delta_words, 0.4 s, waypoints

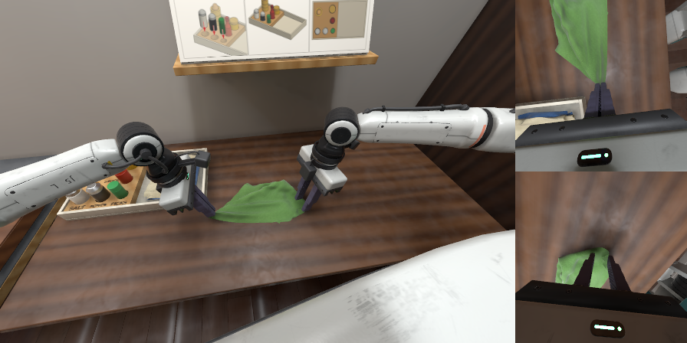R 135 476 299, -11 99 -5, 36 0 -93, 31. L -132 457 257, 26 96 4, 16 0 -99, 2. Base. Head -19 49. Camera 1304, 0 75 66, 100 0 0

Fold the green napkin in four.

R down 3 tipaway 0 L right 0 open 2 B500500500 E501500
